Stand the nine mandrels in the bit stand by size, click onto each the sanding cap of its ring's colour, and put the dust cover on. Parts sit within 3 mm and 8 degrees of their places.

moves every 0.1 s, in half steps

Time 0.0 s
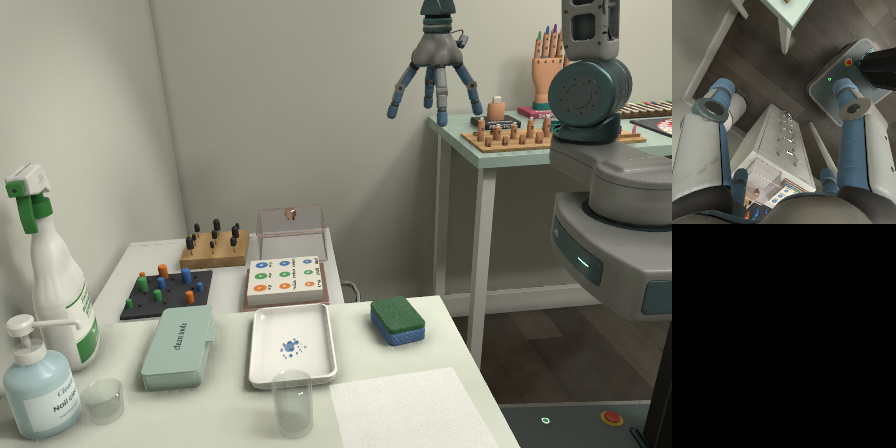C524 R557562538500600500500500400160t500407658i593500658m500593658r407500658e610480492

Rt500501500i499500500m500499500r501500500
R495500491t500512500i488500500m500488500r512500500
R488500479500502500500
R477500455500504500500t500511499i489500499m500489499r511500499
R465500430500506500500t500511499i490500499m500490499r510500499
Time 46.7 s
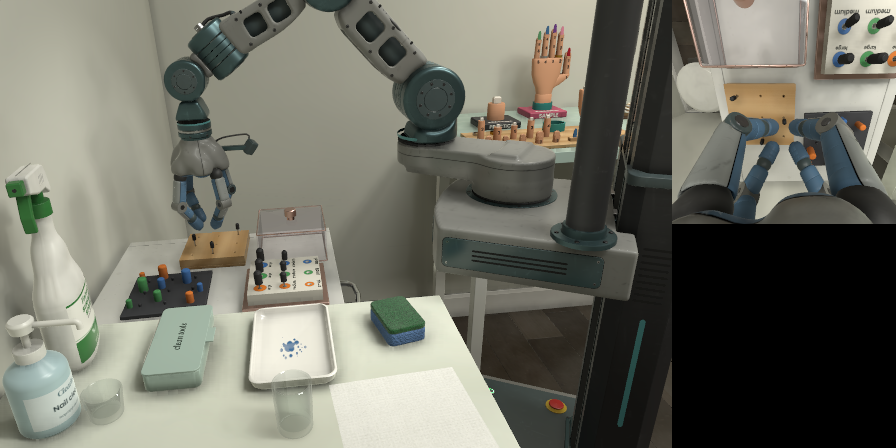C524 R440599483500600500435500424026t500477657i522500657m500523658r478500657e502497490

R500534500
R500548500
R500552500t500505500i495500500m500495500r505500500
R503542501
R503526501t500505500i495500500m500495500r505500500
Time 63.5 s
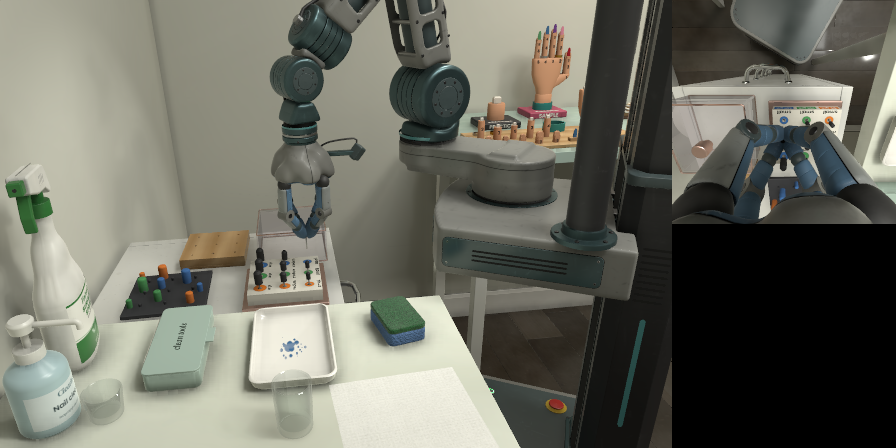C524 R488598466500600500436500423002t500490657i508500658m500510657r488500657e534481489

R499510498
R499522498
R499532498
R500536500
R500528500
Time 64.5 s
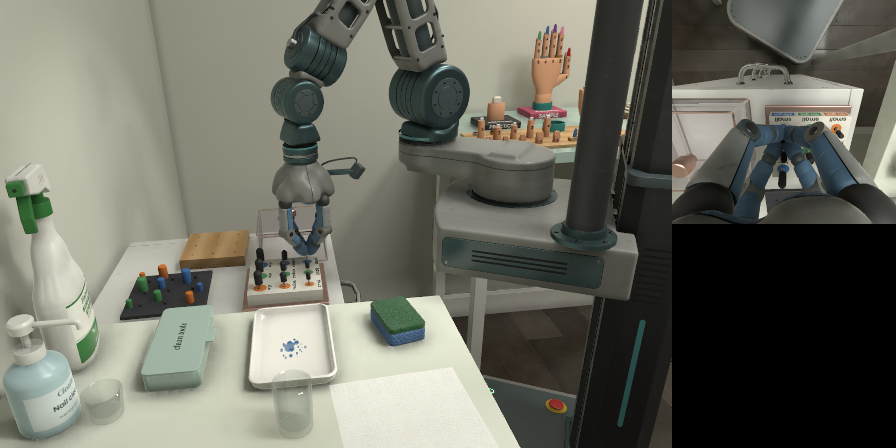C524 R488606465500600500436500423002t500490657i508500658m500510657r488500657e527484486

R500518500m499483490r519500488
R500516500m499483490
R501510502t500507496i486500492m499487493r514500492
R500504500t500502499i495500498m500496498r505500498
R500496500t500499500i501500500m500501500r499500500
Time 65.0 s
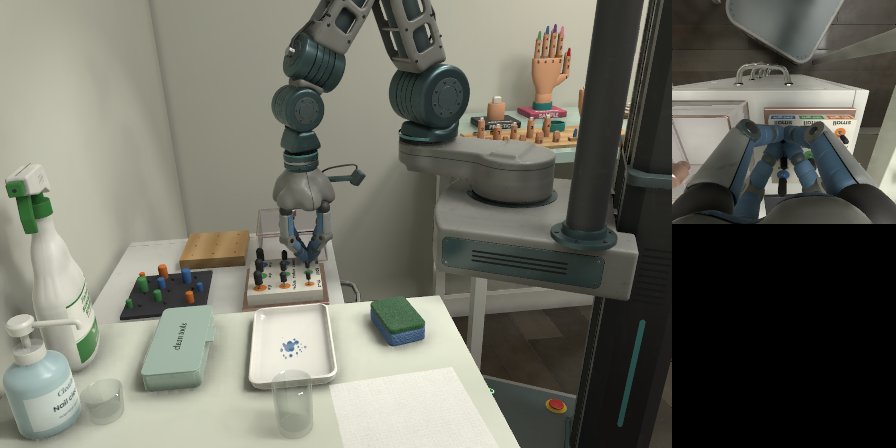C524 R488609466500600500436500423002t500489657i509500658m500511657r487500657e525485484

R500484500t500497500i503500500m500503500r497500500
R496470500t500495500i505500500m500505500r495500500
R475456496t500488500i515500499m500512500r488500500
R449450494t500490500i513500499m500510500r491500500
R424466490500496500500i509500499r495500500
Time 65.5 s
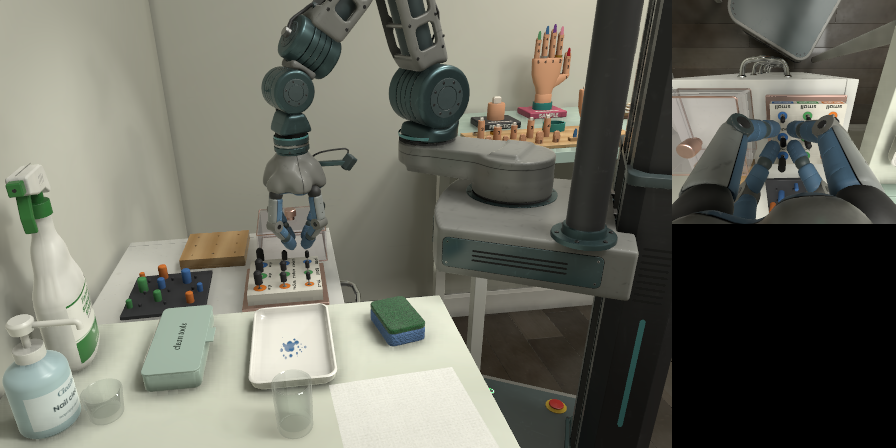C524 R483601465500600500436500423023t500478657i521500658m500521657r477500658e528483486

R408484487500494500500t500499501i503500500
R399496486500490500500
R396500485500488500500
R397500487501486502500
R397500487501486502500
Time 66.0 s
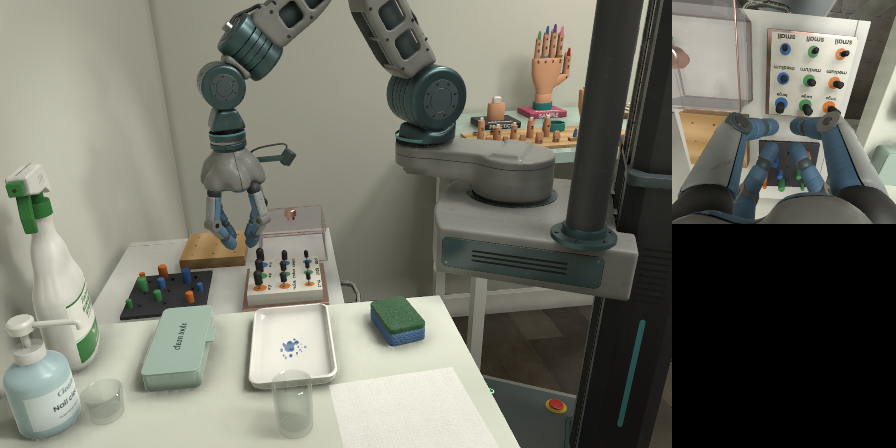C524 R457598461501600500444500417027t500477658i524500658m500523657r476500658e511490480

R399500486501486502500
R398502484501486502500
R398500484499486503500
R397500487499486503500
R400506488501486502500
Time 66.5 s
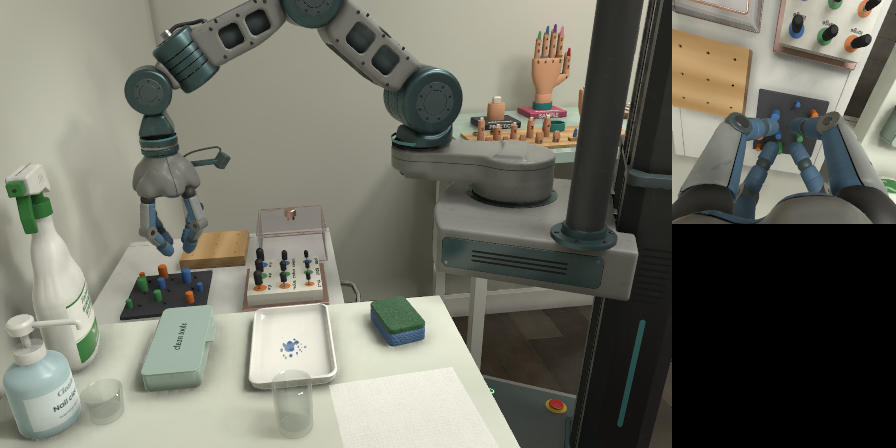C524 R430599457501600500455500410027t500477658i524500658m500523657r476500658e493504474

R410514487501486502500
R436518490499490503500
R464520494499492503500
R485512499
hold
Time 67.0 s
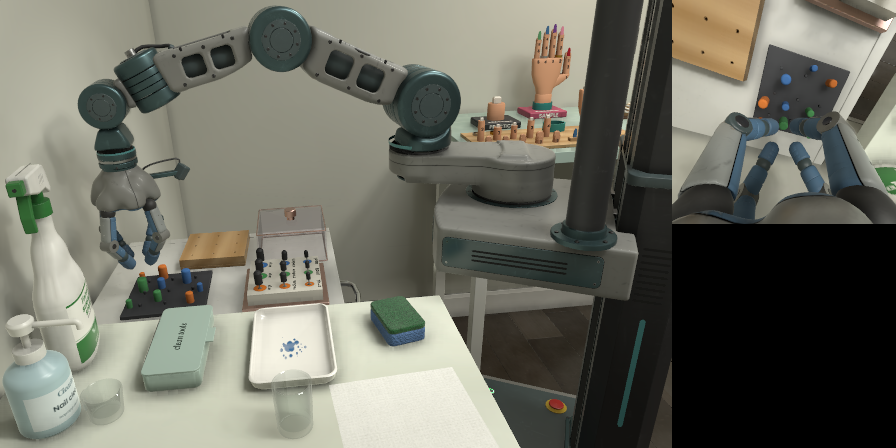C524 R415603455501600500464500407027t500477658i524500658m500523657r476500658e482517469

hold
R500500500
R499504498
R499516498
R497530499
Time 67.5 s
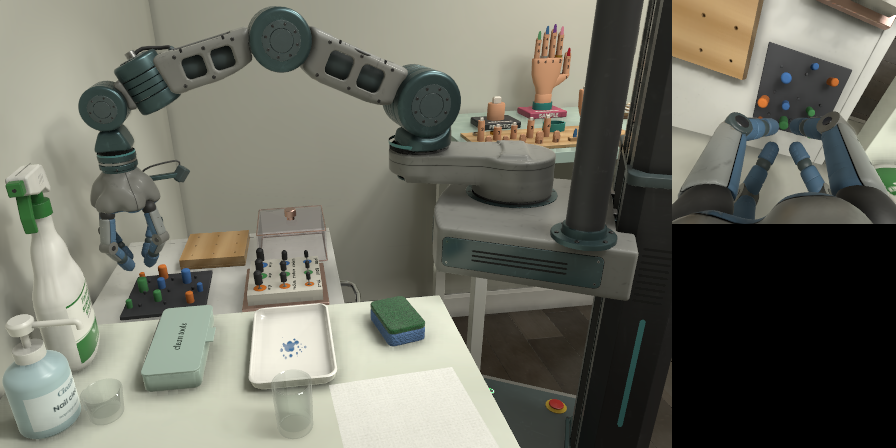C524 R415604455500600500464500407027t500477658i524500658m500523657r476500658e482518469

R498546501
R500552500t500506500i495500500m500495500r505500500
R500542500
R500526500t500506500i495500500m500495500r505500500
Rt500506500i495500500m500495500r505500500
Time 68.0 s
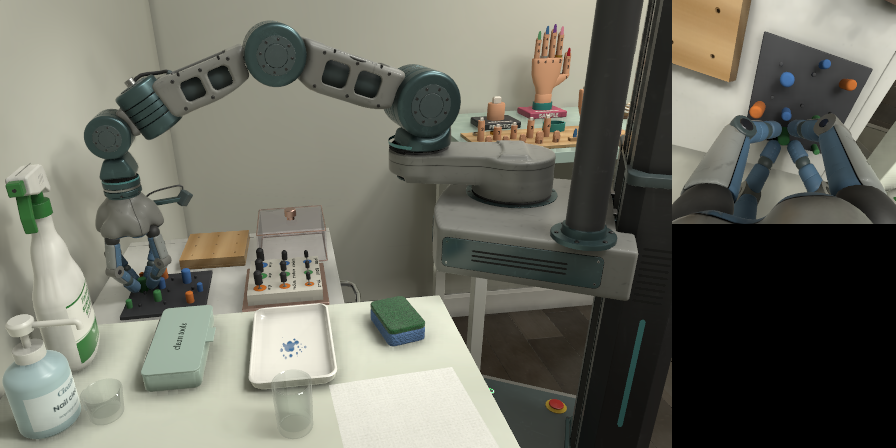C524 R414615455500600500464500407017t500483658i520500658m500519657r481500658e480523469

Rt500506500i495500500m500495500r505500500
R500500500t500506499i495500500m500495500r505500500
R500498500t500500499i494500500m500500499r501500500
R500486500t500507496i493500496m500491495r508500496
R500468500t500516491i480500487m500477487r522500487
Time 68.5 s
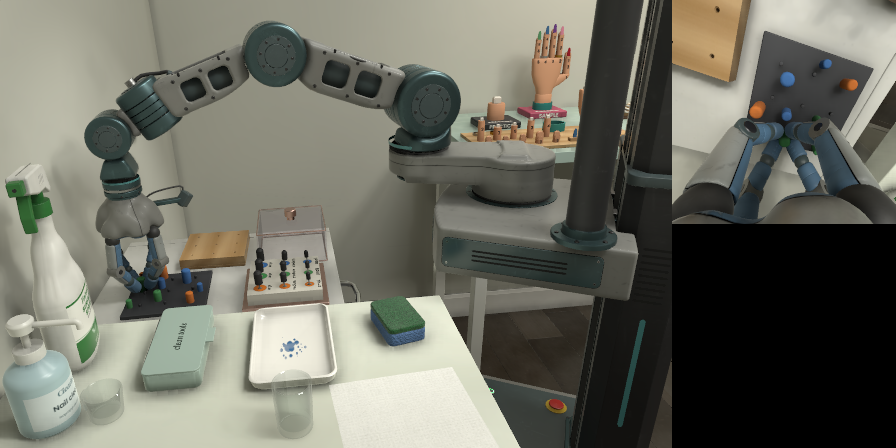C524 R414614455500600500464500407012t500486658i515500658m500517658r484500658e480522469

R502438499t500524485i469500477m500466477r533500477
R504416500t500525484i466500475m500463474r535500474
R525412499500502500500i467500476
R553424499500504500500e550432520
R580450498502506499500r534500475
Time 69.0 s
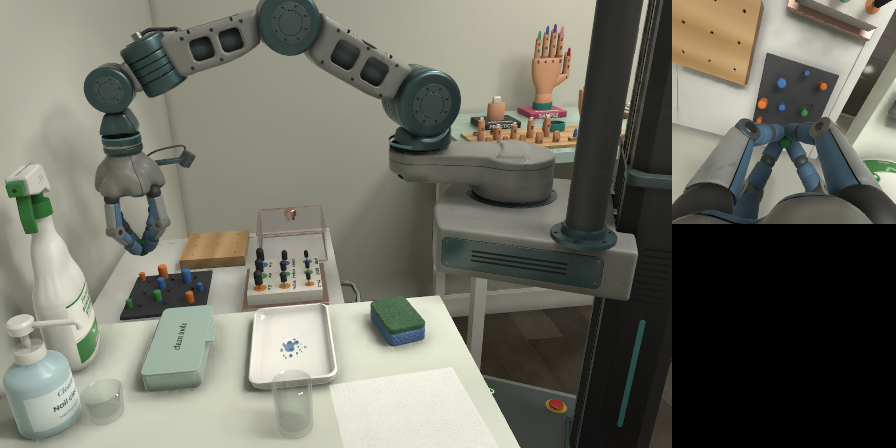C524 R420595454499600500462499407009t500488657i513500657m500516657r486500657e488509471

R596476499502506499500
R601492497499506498500
R604498498499508498500
R604500498499508498500
R605500495499508498500
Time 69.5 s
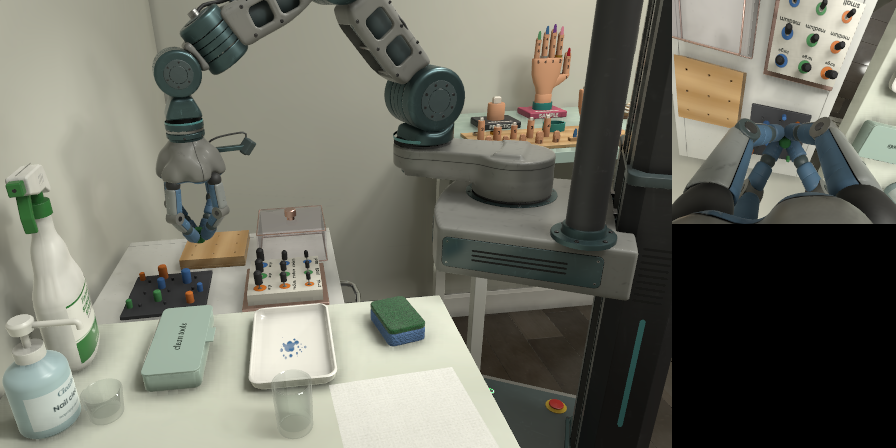C524 R447592454499600500456500410009t500488657i513500657m500516657r486500657e507493477

R601502497499508498500
R595506497499508498500
R570510498499506498500
R542510499501504497500
R519508499
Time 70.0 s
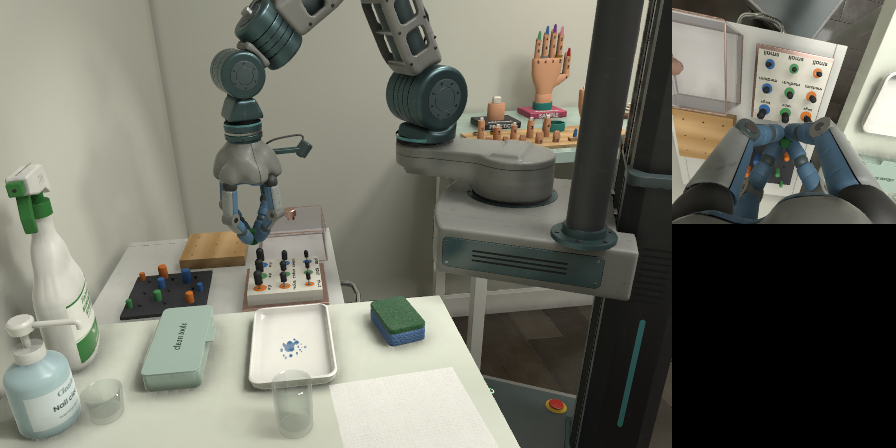C524 R467593454499600500451500413009t500488657i513500657m500516657r486500657e520486480

R506502498499500498500
R500500500
hold
hold
Rt500523486i467501476m499464474r535501475
R500506500
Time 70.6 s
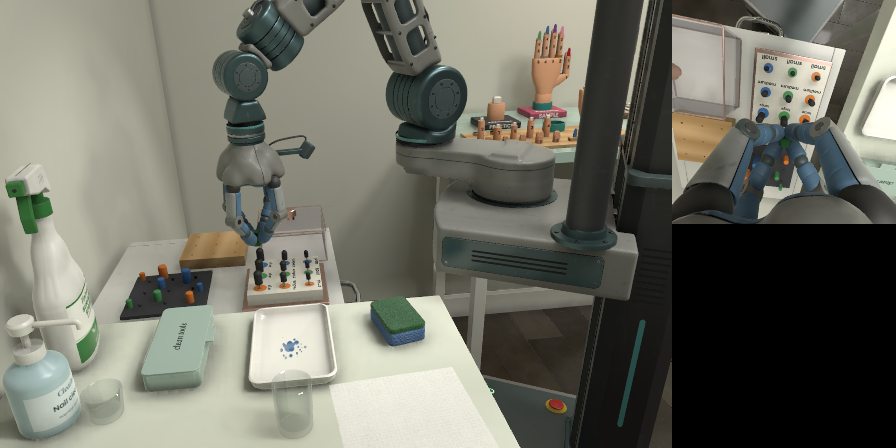C524 R468594454500600500451500413009t500488657i513500657m500516657r486500657e520486480

R500516500
R500526500
R500534500
R500534500
R500524500
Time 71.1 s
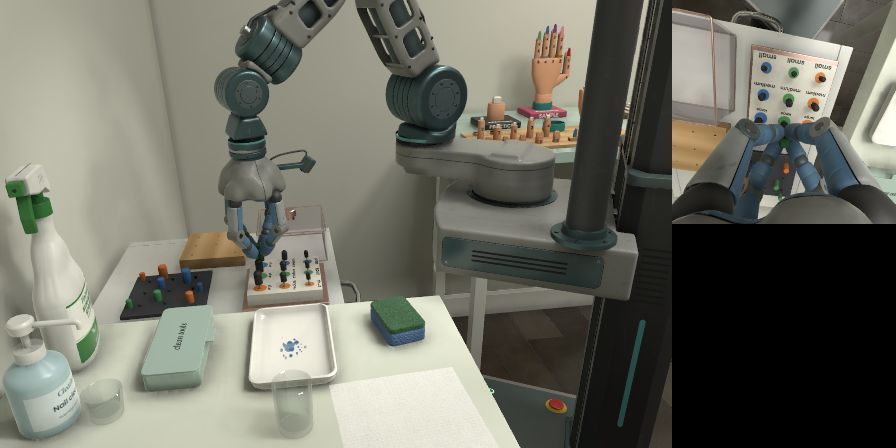C524 R468601453500600500451500413009t500488657i513500657m500516657r486500657e516488478

R500512500
hold
hold
hold
R500508500t500525484i465501473m499461471r537501472
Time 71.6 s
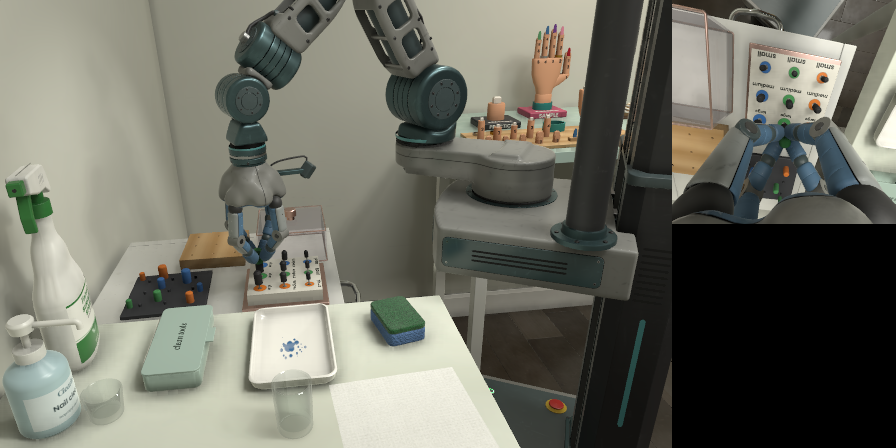C524 R468602453500600500451500413009t500488657i513500657m500516657r486500657e516488478

R502518499i464501472m499460470r538501471
R503522501i464501472m499460470r538501471
R503520501i464501472m499460470r538501471
R500518500i464501472m499460470r538501471
R500518500i464501472m499461470r538501471
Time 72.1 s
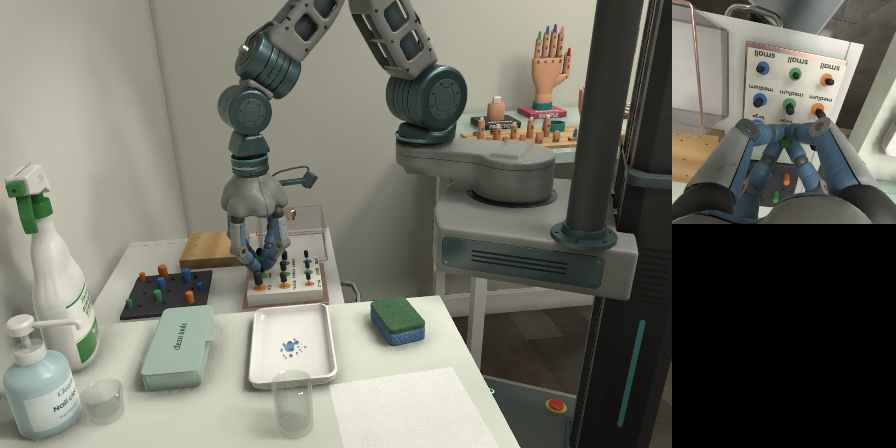C524 R468607453500600500451500413008t500488657i513500657m500516657r486500657e513490477

R500522500i464501472m499461470r538501471
R500528500i464501472m499461470r538501470
R503532501t500527482m500461471r537500471
R503536501
R503538501
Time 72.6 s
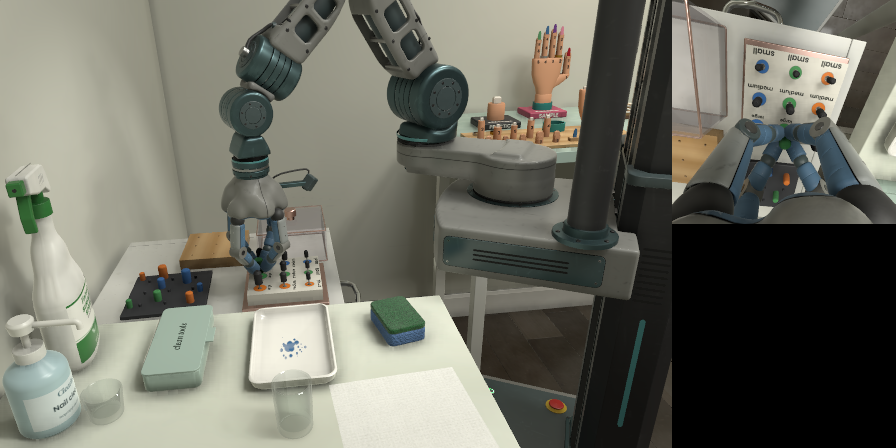C524 R468608453499600499451499413008t500489657i513500656m500516657r486500657e513490476

R502536499
hold
hold
R502522499
R502510499t500520488i472500481m500469480r529500481
R502506499t500507497i490500495m500489495r511500495
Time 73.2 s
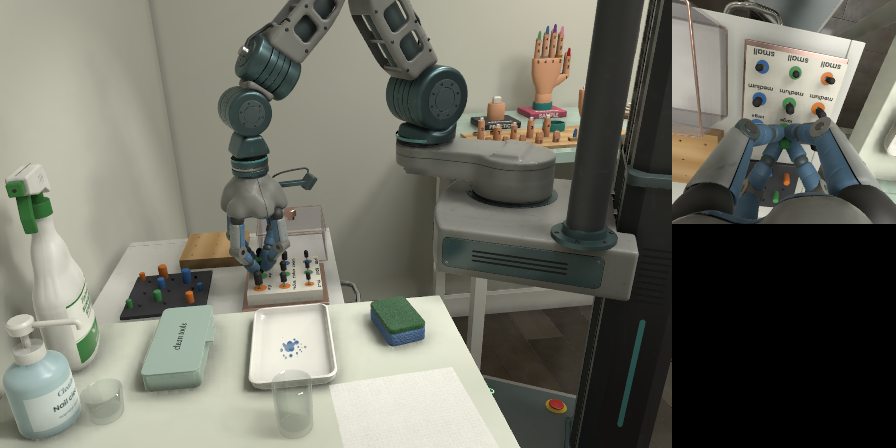C524 R468607453499600500451500413009t500489657i513500656m500516657r486500657e513490476

R502502499t500499500i501500500m500501500r499500500
R502500499t500497500i503500500m500503500r497500500
R502498499t500495499i504500499m500504499r495500499
R501492502t500490500i509500500m500508500r492500500
R500484500t500491500
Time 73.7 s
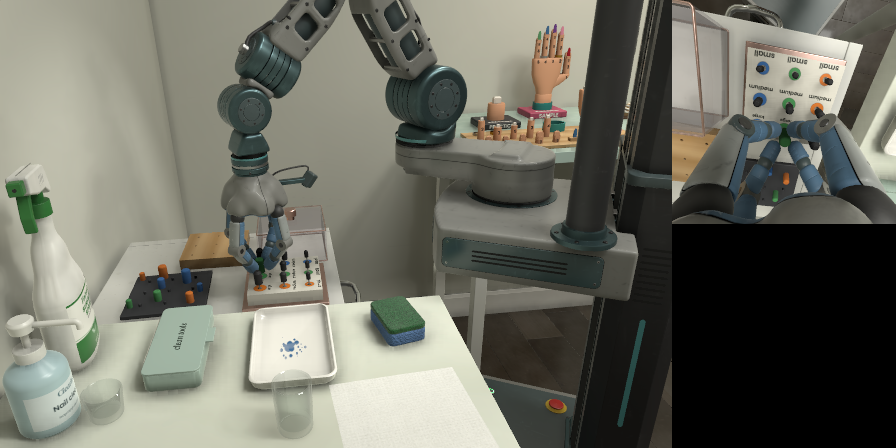C524 R468606454500600500451500413024t500480657i520500656m500523657r479500657e514490477

R496470501i505500501m500502500r497500501
R488462502i501500501
R467468508500494500500t500500501
R445482514500486500500
R432492517502476499500
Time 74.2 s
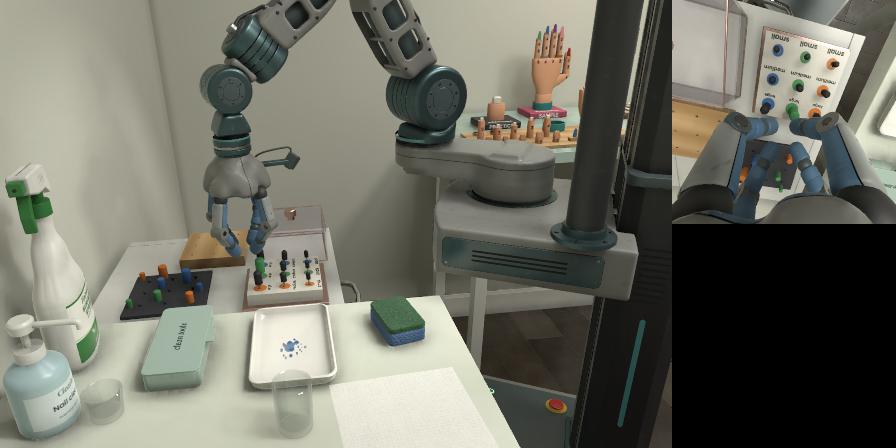C524 R460599455500600500457500410028t500476658i523500658m500524657r477500658e514489479

R430496518500470500500
R431500515500466500500
R432502517501466502500
R431504515501466502500
R433506516500466500500
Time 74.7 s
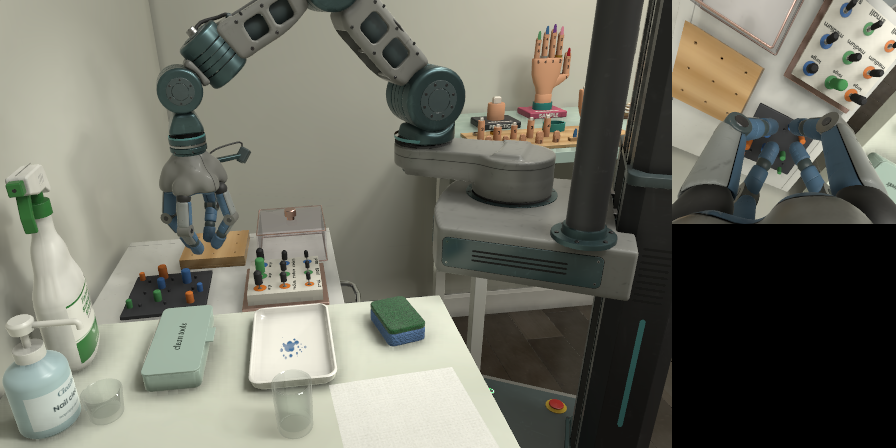C524 R441599460501600500487500401028t500477658i523500658m500524657r477500658e502497478

R441512513500468500500
R453516511501468502500
R472516506501474502500
R486514503501482502500
R496510500499490503500
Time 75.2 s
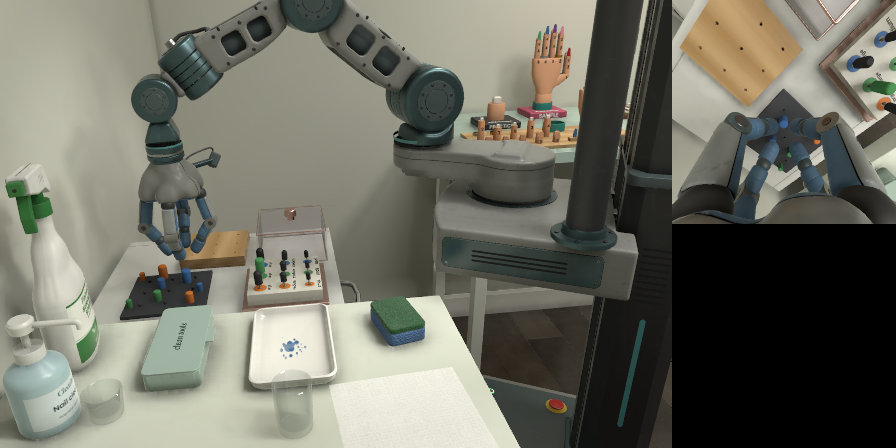C524 R432603462500600500510500401028t500477658i523500658m500524657r477500658e494504477

hold
R500500500500500500500
R500498500
hold
R501502502
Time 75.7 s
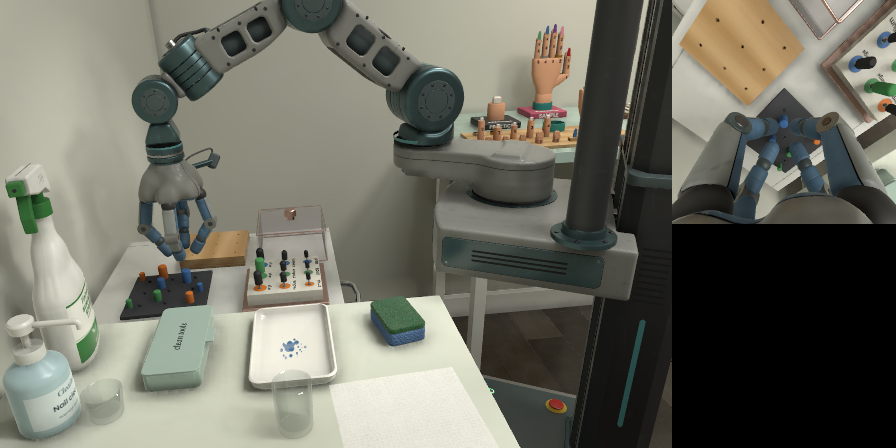C524 R432603462500600500511500401028t500477658i523500658m500524657r477500658e494504478

R500516500
R500534500
R500546500
R500552500t500506500i495500500m500495500r506500500
R500542500
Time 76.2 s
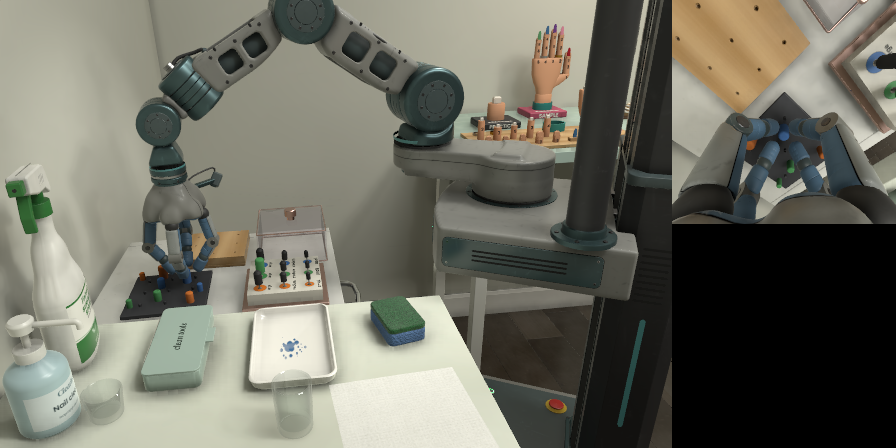C524 R432613462500600500511500401023t500479658i521500658m500522657r479500658e491508477

R500526500t500506500i495500500m500495500r506500500
Rt500506500i495500500m500495500r506500500
R500502500t500506500i495500500m500495500r506500500
Rt500506500i495500500m500495500r506500500
Rt500506497i493500496m500493497r508500496
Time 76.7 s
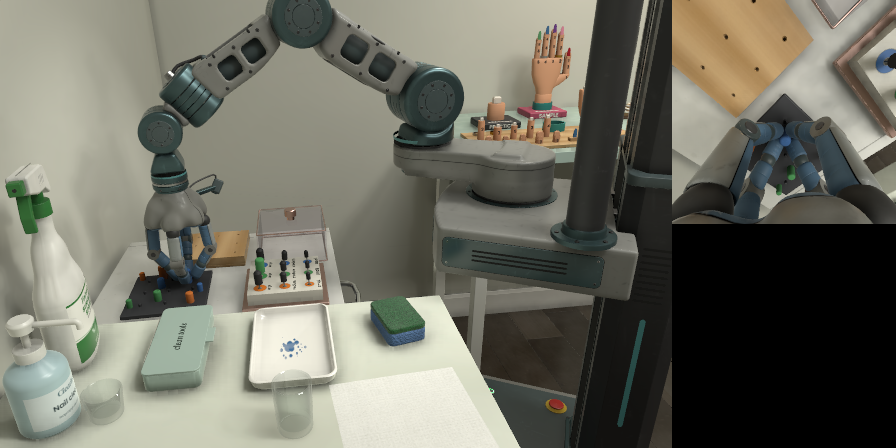C524 R432615462500600500511500401012t500486659i516500659m500517658r485500659e490509476

R500492500t500514491i479500487m500479488r521500487
R500480500t500522485i467500477m500468477r533500476
R500458500t500524483i465500474m500465474r535500473
R502442499t500523485i466500475r534500474
R504428500500506500500m500466475
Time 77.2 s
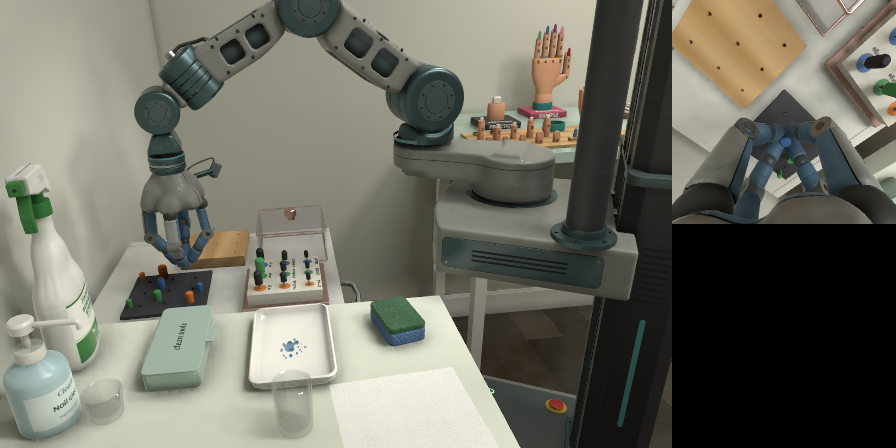C524 R433605461500600500510500401009t500487657i515500657m500515657r487500657e493505477

R513426501500514500500
R535436502500524500500
R556452503500530500500
R572470505499534498500
R579486507499534498500
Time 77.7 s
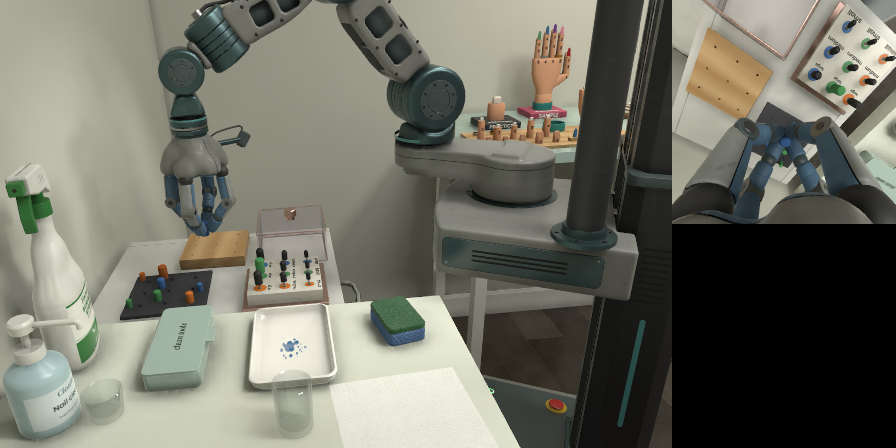C524 R446592462499600500485500401009t500488657i515500657m500515657r487500657e505494480

R581496504499534498500e557470521
R581500504499534498500
R575504506499534498500
R565506503501532497500
R548508502501526497500
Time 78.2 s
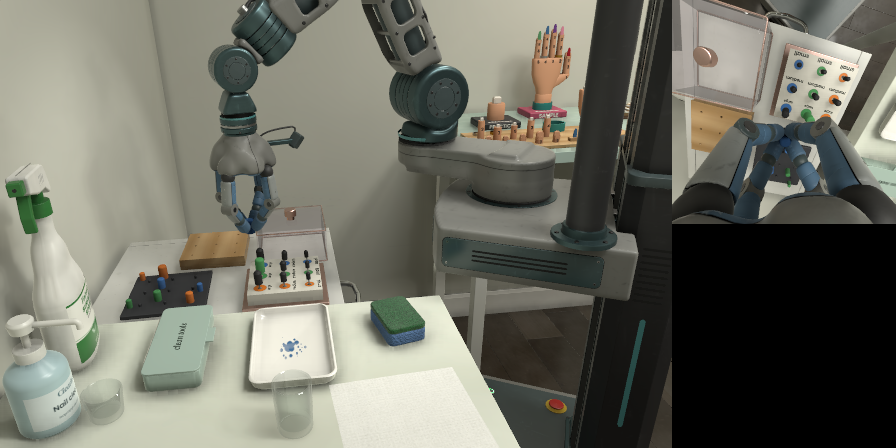C524 R465593464500600500456500410009t500488657i515500657m500515657r487500657e519486485

R529508502500518500500
R511506502500510500500
hold
hold
hold
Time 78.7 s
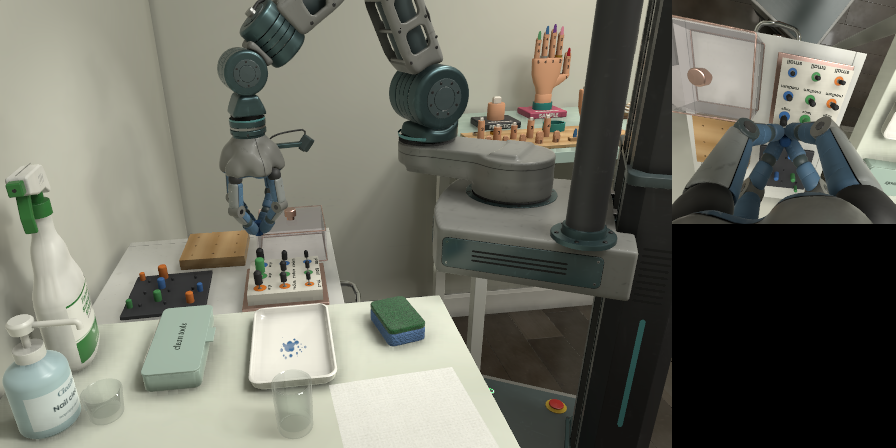C524 R467594464500600500450500413009t500488657i515500657m500515657r487500657e521486485

R498512501
R496524501
R496534501
R498536501t500522486m500466474
R500528500
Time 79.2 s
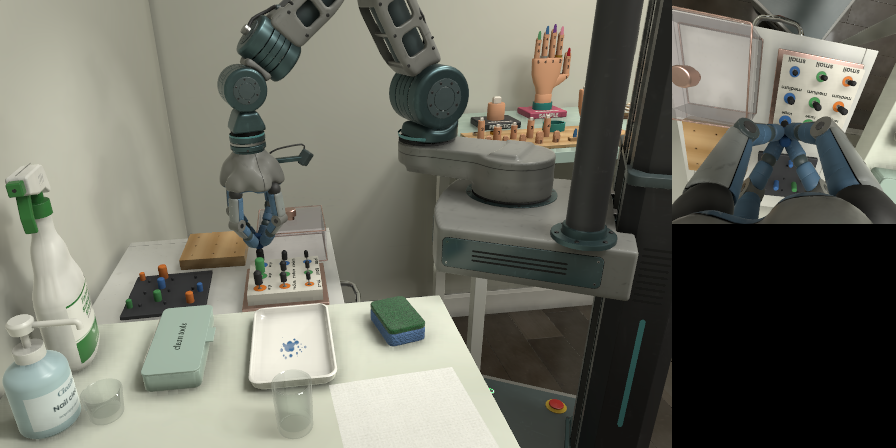C524 R467601464500600500450500413009t500487657i515500657m500515657r487500657e517488484

R500516500
R500508500
hold
hold
hold
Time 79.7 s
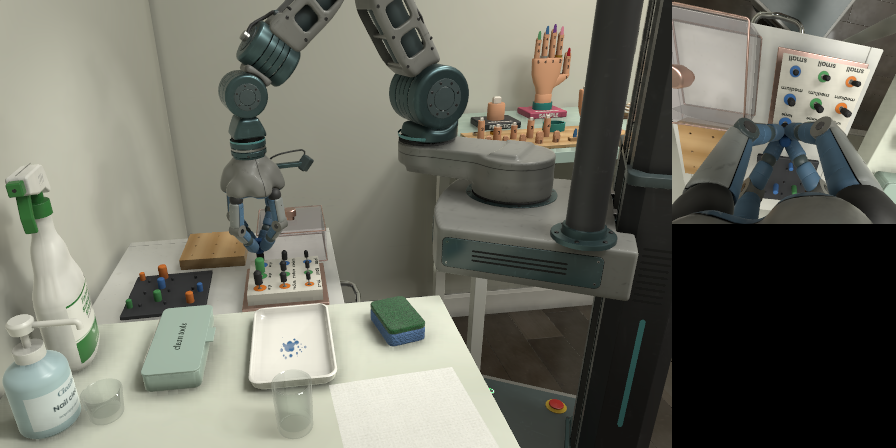C524 R467603464500600500451500413009t500487657i515500657m500515657r487500657e516488483

R500508500t500523484i464501472m500463471r536501471
R502516499i463501472r537501471
R502520499t500524484r537501470
R502520499t500524485i463501472r537501470
R502518499i463501472m501463470r537501470
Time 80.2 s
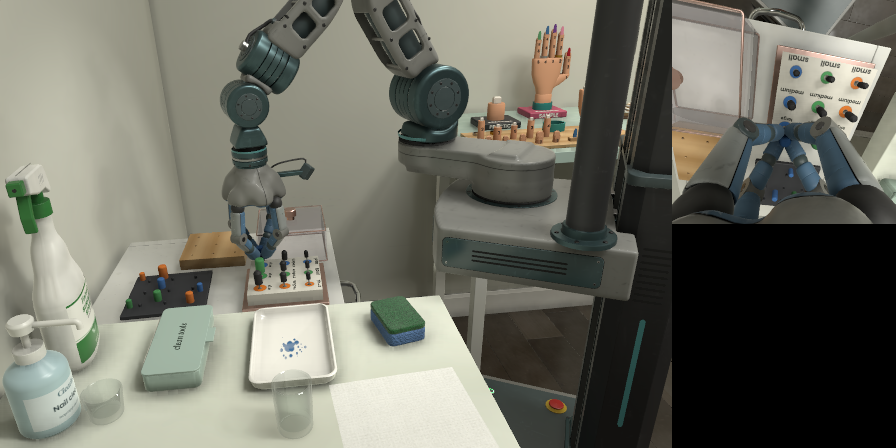C524 R467607464500600500451500413008t500487656i515500657m500515657r487500657e514490482

R502518499
R502520499
R500526500
R502532499499500498500t500525483m500464473r537500471
R503536501
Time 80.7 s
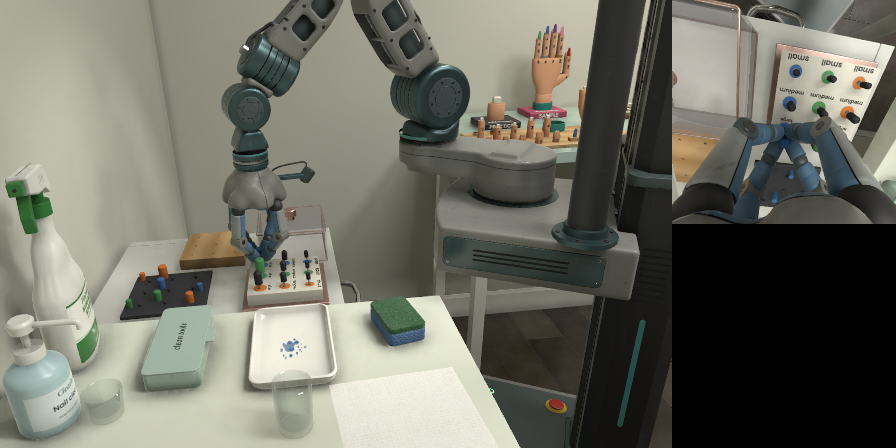C524 R467608464499600500450499413008t500488656i514500656m500515656r487500657e513490482

R503536501
R502536499
hold
R502534499501498497500
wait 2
R502522499
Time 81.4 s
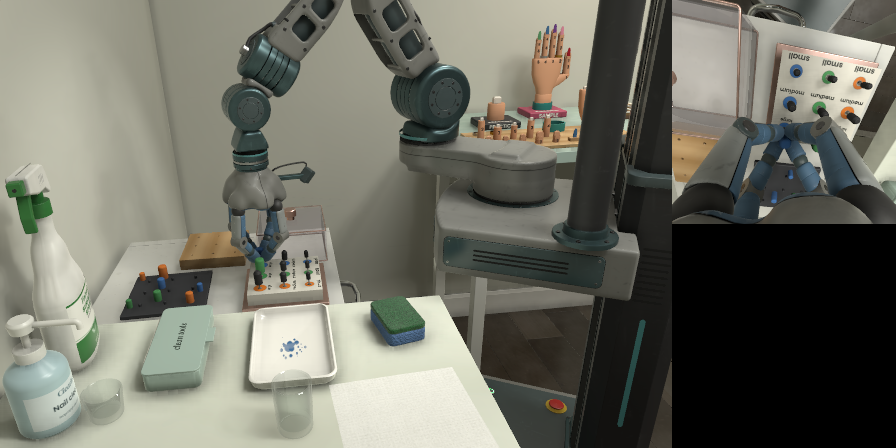C524 R467608464499600500451499413008t500488656i514500656m500515656r487500657e513490482

R502510499t500519489i471500481m500472481r529500480
R502504499t500507497i489500495m500490495r511500495
R502502499t500499500i501500500m500501500r499500500
R502500499t500497500i503500500m500503500r497500500
R502496499t500495499i505500499m500504499r496500499
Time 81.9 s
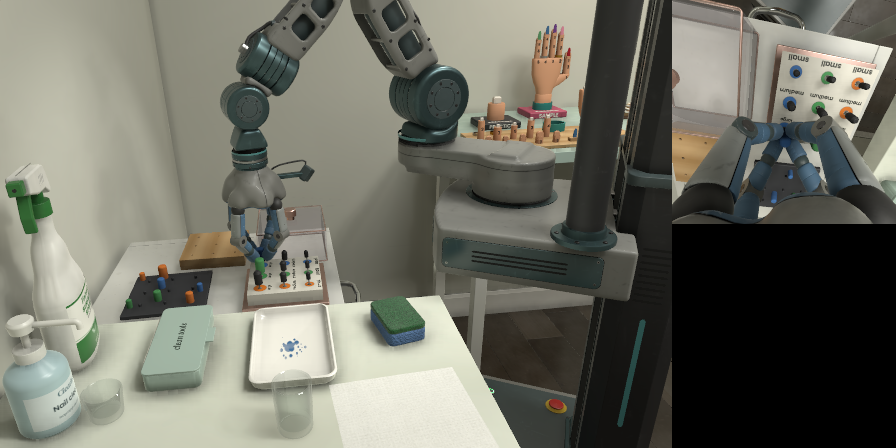C524 R467607464500600500451500413013t500485657i517500657m500517657r485500657e514490482

R501482502m500503499
R495466498m500502500r496500500
R471460481t500498501i501500501
R442466460t500497501i501500501m500501501r497500500
R420480446500502500500t500497501i501500501m500501501r498500500
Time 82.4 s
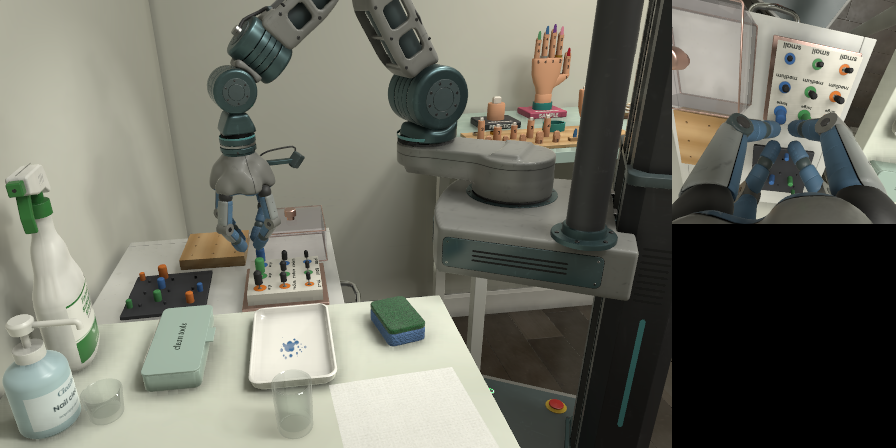C524 R461599460500600500451500413021t500480656i521500657m500520657r480500657e513489481

R411494439500504500500t500498501m500501501
R411506439500506500500r499500501
R417516443500506500500i501500500
R442524460501506502500
R468526478499504503500
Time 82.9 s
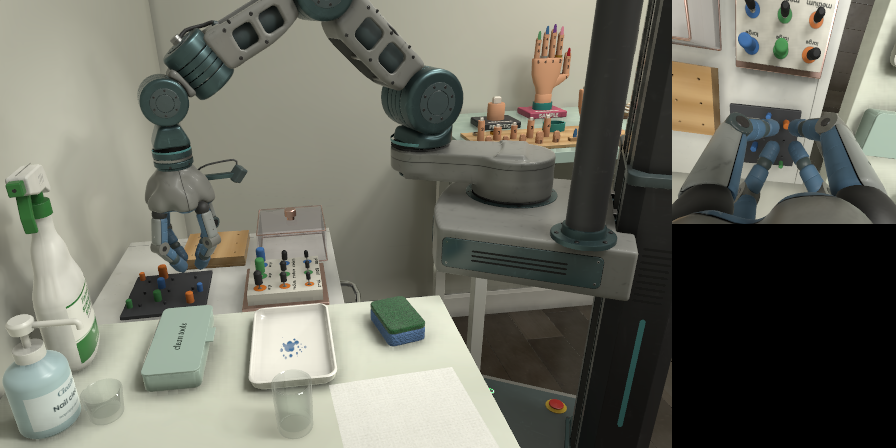C524 R440601445501600500447501415024t500478657i522500657m500522658r478500658e498500468

R488516492499502503500
R496506500
hold
hold
R502516499
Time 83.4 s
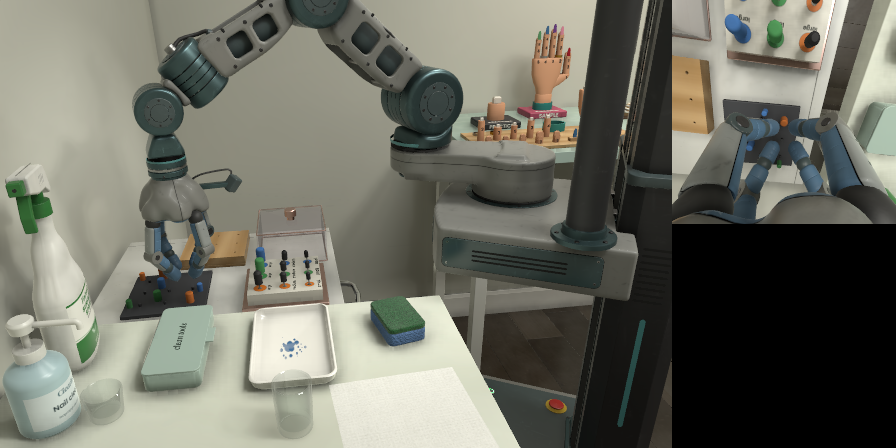C524 R438604444500600500446500416024t500478657i522500657m500522658r478500658e496502467

R502534499
R500548500
R500550500t500505500i495500500m500495500r506500500
R500540500
R500526500t500505500m500495500r506500500
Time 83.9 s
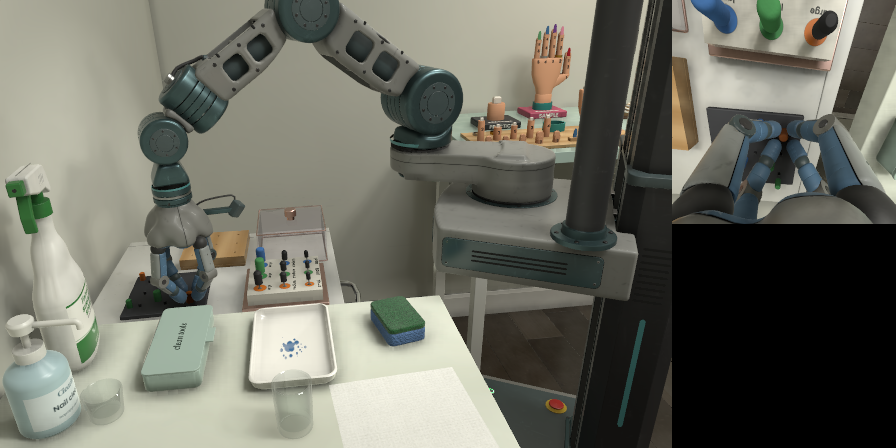C524 R438615444500600500446500416016t500482657i518500657m500518658r483500658e492507466

R500512500t500505500i495500500m500495500r506500500
Rt500505500i495500500m500495500r506500500
Rt500505500i495500500m500495500r506500500
R500498500t500504498i494500497m500493497r508500496
R500486500t500513492i480500488m500480488r521500487
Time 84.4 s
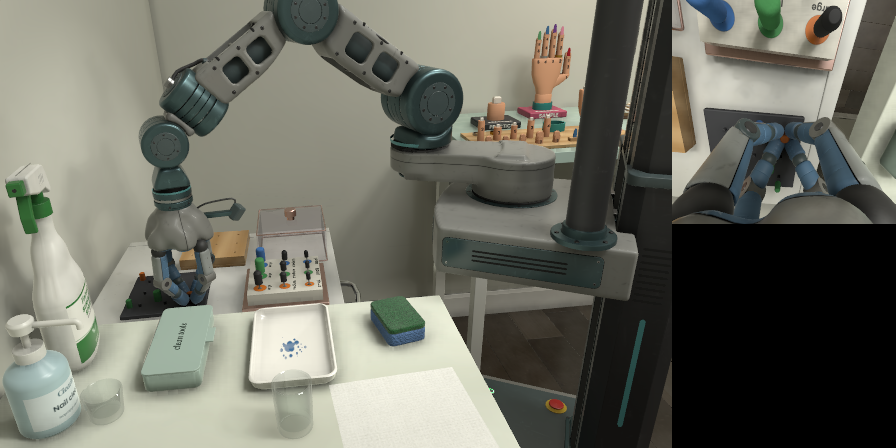C524 R438616444500600500446500416008t500487658i515500658m500514658r487500659e492507465

R500470500t500521486i469500478m500468477r532500476
R503442501t500523485i466500475m500466474r535500473
R505420502t500522485
R526416501t500521486
R551428500
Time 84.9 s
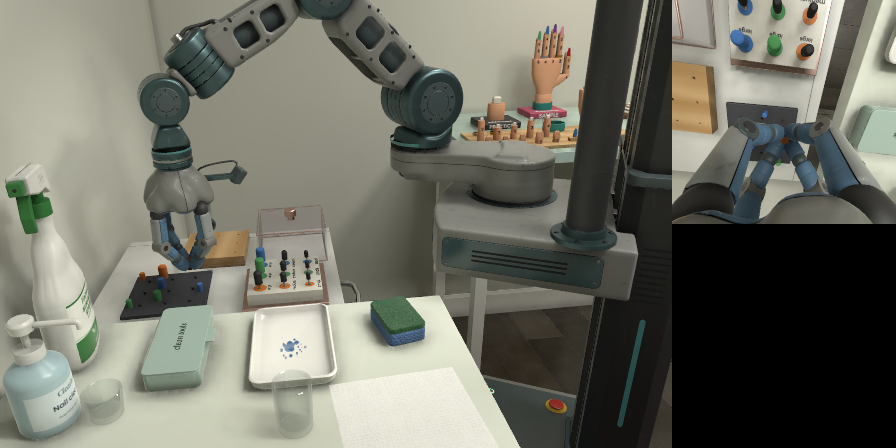C524 R442598444500600500446500416006t500488656i513500657m500513657r489500657e499499468

R577454499
R592476500
R600492499
R600498499
R598504500
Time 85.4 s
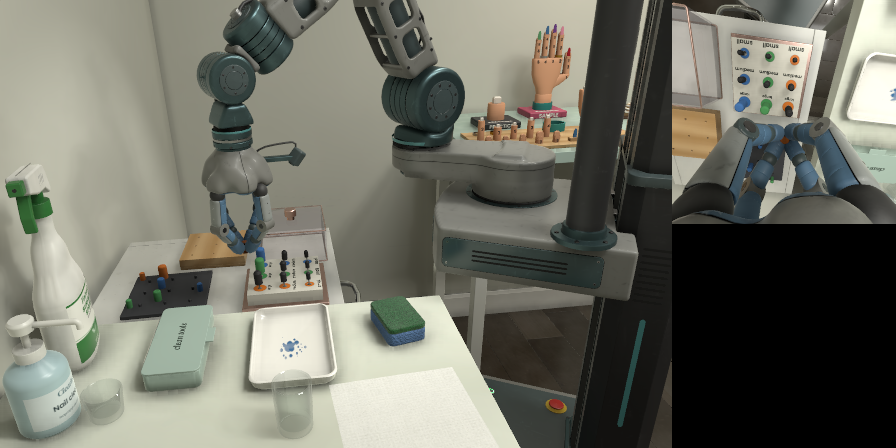C524 R467593444499600500446499416006t500488656i513500657m500513657r489500657e517487473

R590506501
R566508501
R540510500
R518508497
hold
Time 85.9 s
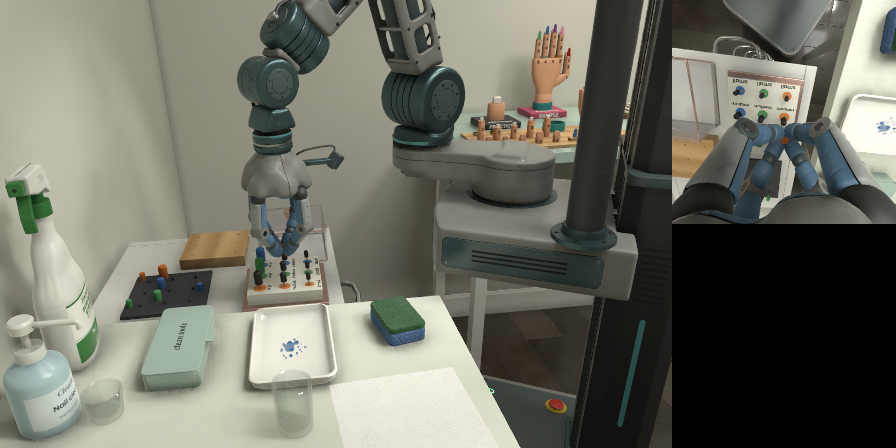C524 R480595444500600500446500416006t500488656i513500657m500513657r489500657e525484476

hold
hold
R498512501
R499526503e484512497
R499536503
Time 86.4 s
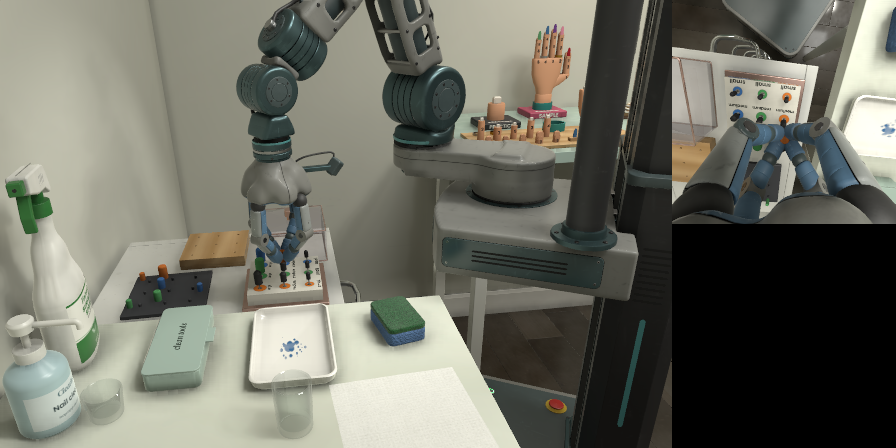C524 R479599444500600500446500416006t500488656i513500657m500513657r489500657e523485476

R499538503
R497532499
R500520500
R501508502
hold
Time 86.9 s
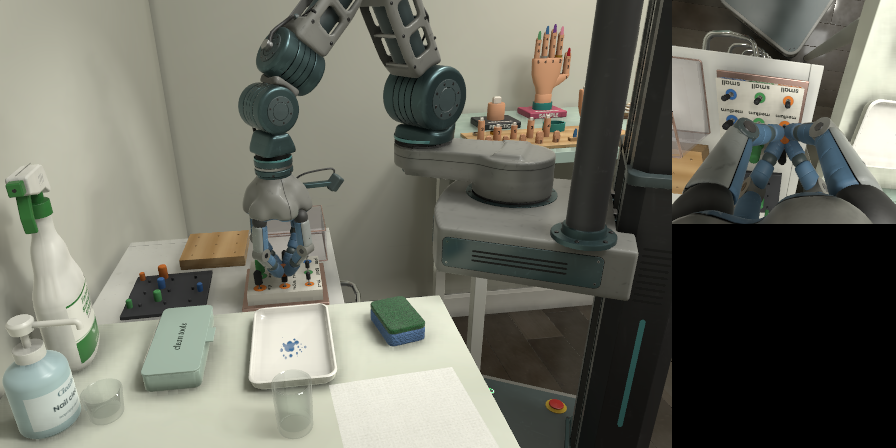C524 R479605444500600500446500416006t500488656i513500657m500513657r489500657e519487473

R500500500
hold
R500502500i465500473m501465472r535500472
R502510499t500522485i464500471m501463470r537500470
R502518499
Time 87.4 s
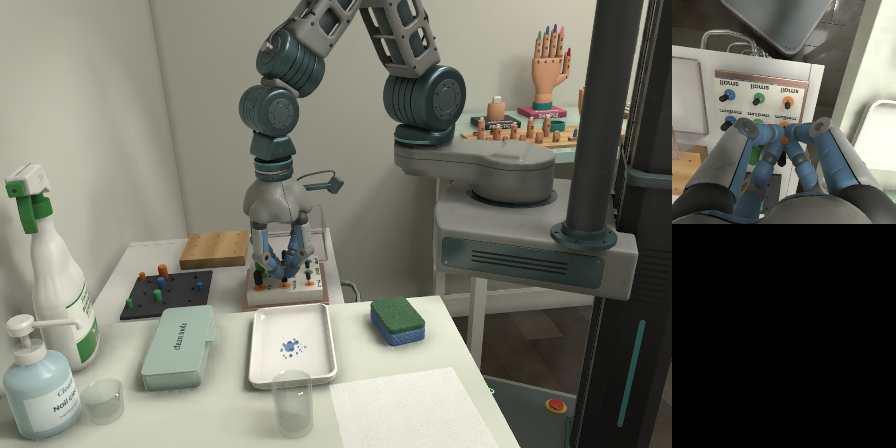C524 R479606444500600500446500416005t500488656i513500657m500512657r489500657e519487473

R502522499
R500520500
R503520501
R501526502
R503530501t500524484i465500472m500464471
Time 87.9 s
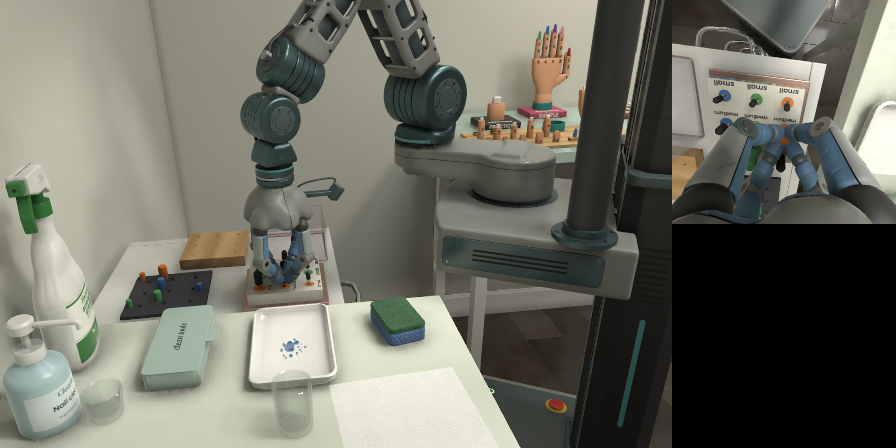C524 R479609444499600499446499416005t500488655i513500656m500512657r489500657e517488472

R503534501
R503534501
R504534500
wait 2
R504520500
R504510500t500518490i472500482m500472481r529500480
